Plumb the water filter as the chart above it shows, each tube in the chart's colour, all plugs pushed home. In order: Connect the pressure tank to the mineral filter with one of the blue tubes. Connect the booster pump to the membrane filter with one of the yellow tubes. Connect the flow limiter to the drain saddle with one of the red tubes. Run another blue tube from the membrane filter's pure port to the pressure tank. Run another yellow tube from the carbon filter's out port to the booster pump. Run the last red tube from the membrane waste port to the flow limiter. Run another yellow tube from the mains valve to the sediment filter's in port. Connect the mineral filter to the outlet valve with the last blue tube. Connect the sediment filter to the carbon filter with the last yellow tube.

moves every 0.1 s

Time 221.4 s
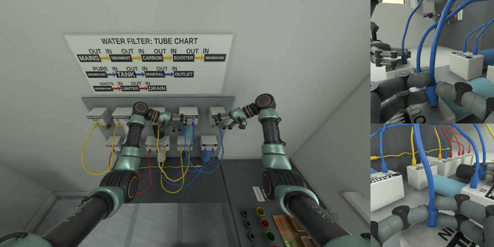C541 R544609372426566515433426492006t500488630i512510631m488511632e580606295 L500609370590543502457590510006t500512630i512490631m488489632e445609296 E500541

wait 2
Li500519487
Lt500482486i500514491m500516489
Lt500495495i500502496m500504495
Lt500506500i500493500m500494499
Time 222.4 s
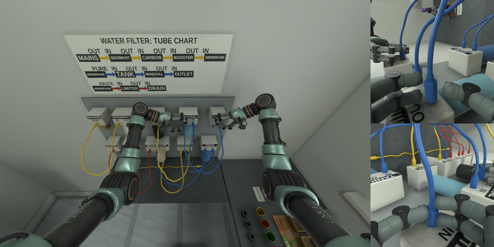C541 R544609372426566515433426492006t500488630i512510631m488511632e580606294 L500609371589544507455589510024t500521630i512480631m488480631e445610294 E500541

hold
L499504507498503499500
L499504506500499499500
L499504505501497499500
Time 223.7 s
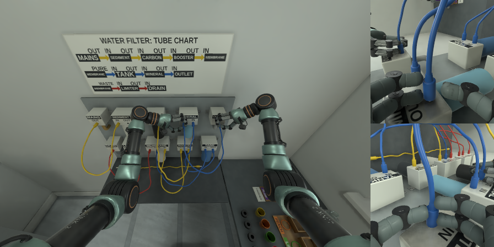C541 R544609371426566515433426492006t500488630i512510631m488511632e580606293 L500610371589543517455589510018t500517629i512482631m488483631e446614289 E500541

Li500499500m500505500
Lt500498501m500499500
Lt500498501
Lt500497500
Lt500496500
hold
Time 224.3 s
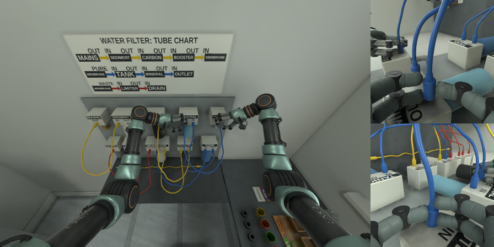C541 R544609371426566515433426492006t500488630i512510631m488511632e580606293 L500610371588543517455589510012t500511630i512481631m488483631e446614289 E500541

Lt500498498i500503499m500504499
Lt500490492i500511495m500511494
Lt500483486i500517491m500517490
Lt500481484i500517490m500518489
Lt500481485i500517491m500518490
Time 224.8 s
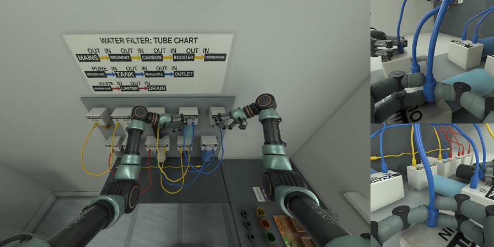C541 R544609371426566515433426492006t500488630i512510631m488511632e580606293 L500610371589543517455589510008t500510628i512485629m488486630e446614289 E500541

hold
Lt500483488i500514493m500516492
Lt500486491i500511495m500513494
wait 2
L499502505
L499503507
L499504508t500485489i500512493m500514492
L499505509t500483487i500515492m500516491
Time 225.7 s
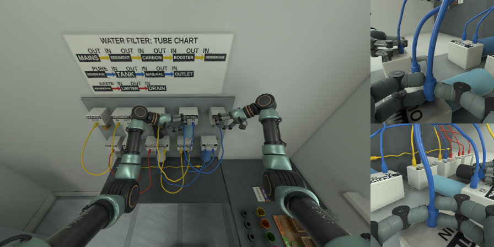C541 R544609371426566515433426492006t500488630i512510631m488511632e580606293 L500610372589543517455589510008t500510629i512485630m488486630e446614290 E500541

Lt500481484i500517490m500518489
Lt500481485
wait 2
Rt500522483i500482489m500479487 Lt500488492i500511495m500512494
Rt500513490i500491493m500488492 Lt500498499i500502500m500502500
Rt500500498i500503498m500501497 Lt500501500i500499500m500499500
Rt500492501i500509500m500507499 L499504509t500503500i500498500m500498500
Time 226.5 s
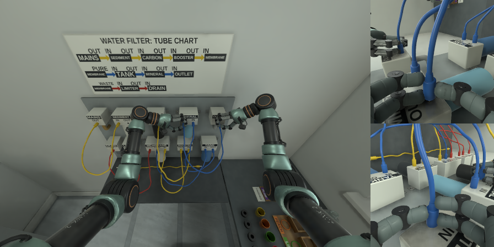C541 R544609372426566515433426493007t500488629i512511630m488512631e580606293 L500610372589543517455589510010t500511629i512483630m488484631e446614290 E500541

Rt500491501i500509501m500508500 Lt500504500i500498500m500497500
Rt500491501i500508501m500507501 Lt500504500i500498499m500497500
Rt500497500i500503501m500507502 L499503507i500498499
Rt500500499m500507502 Lm500497501
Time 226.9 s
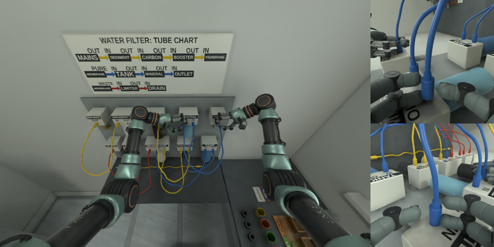C541 R544610372426566515433426493023t500478630i512520631m488517629e580606293 L500610372589543516455589510017t500515629i512480630m488482629e446614289 E500541

R499499504i500499500m500507503 L499501505
R502496499t500501500 L499500502
R504494493m500506503 L499499499
R506494487 L499498497m500498502
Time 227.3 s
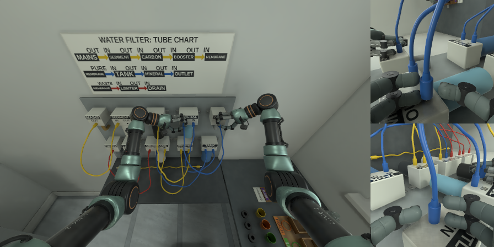C541 R545609369426566515433426493024t500480629i512520631m488522631e582606290 L500610370589543517455589510019t500515629i512479630m488481629e446615286 E500541

R506495486m500499500 L500497495m500498502
R503496491m500496499 Li500501500
hold
Lt500503501i500503501m500502500
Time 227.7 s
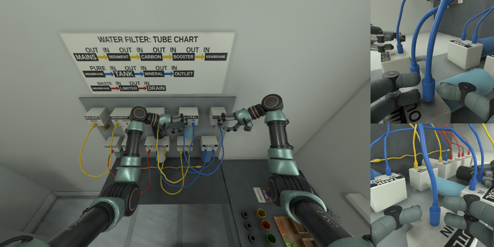C541 R547607365426566515433426493023t500480630i512519631m488520631e584608287 L500610368588543517455589509020t500516629i512479630m488479631e446615285 E500541

Lt500504501
hold
L499499498
L499498497
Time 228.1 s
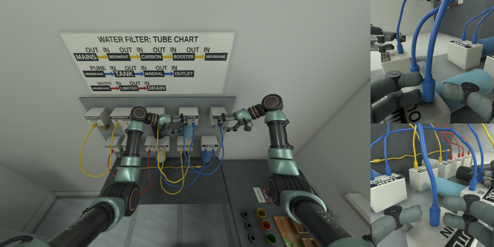C542 R547608365426566515433426493023t500480630i512519631m488520631e584608287 L500610368589543517455589509021t500519630i512481631m488481631e447615285 E500541

L499498495
R499498498 L499497495
L500497495
hold
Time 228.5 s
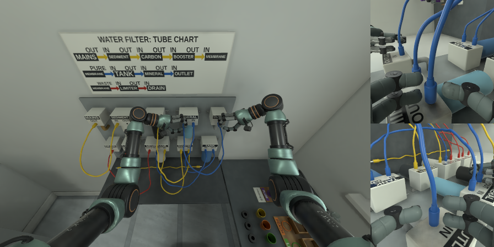C542 R547607365426566515433426493023t500480630i512519631m488520631e584608287 L500609367589543517455589509021t500519630i512482631m488481631e447616284 E500541

R500500498 Li500499500
hold
hold
L499497498
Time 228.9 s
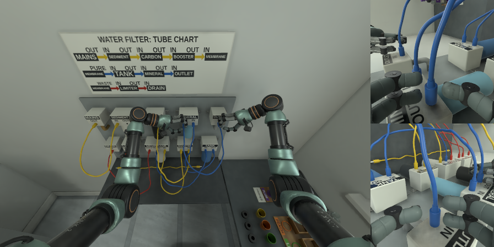C542 R547608365426566515433426493023t500480630i512519631m488520631e584608287 L500609367589543517455589509022t500519630i512481631m488481631e447616284 E500541

L500496498501499499500t500496500i500504500m500504500
Lt500495500i500505500m500505500
L500499499500500500500i500505500m500505500
Lt500501500i500505500m500505500
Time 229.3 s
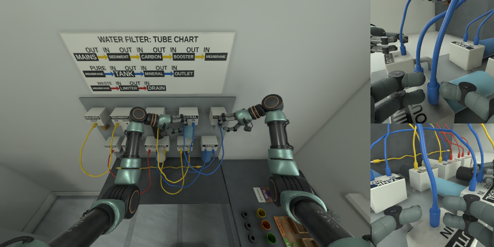C541 R547607365426566515433426493023t500480630i512519631m488520631e585608287 L500609367589543517455589509014t500516630i512485631m488485631e447616283 E500541

Li500505500m500505500
Li500505500m500505500
Lt500501500i500505500m500501500
L499499498i500505500
